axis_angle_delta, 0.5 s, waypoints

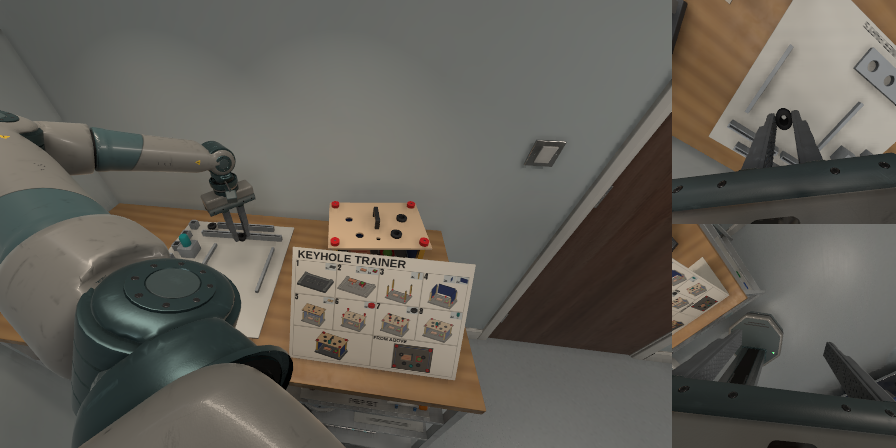R 467 -233 502, 0 0 -100, 0 -100 0, 128. L 293 702 159, 0 1 -100, -100 6 0, 25. Base. Head 47 41. Camera 110 64 720, 51 56 -66, 74 -68 0

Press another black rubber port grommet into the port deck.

right position: 0.0 0.0 0.0; rotation: 0.77 -0.64 0.01 0.1
left position: 17.3 -11.3 4.3; rotation: -0.16 -0.04 0.99 0.5; gripper: 1.6
base: 0.0 0.0 0.0
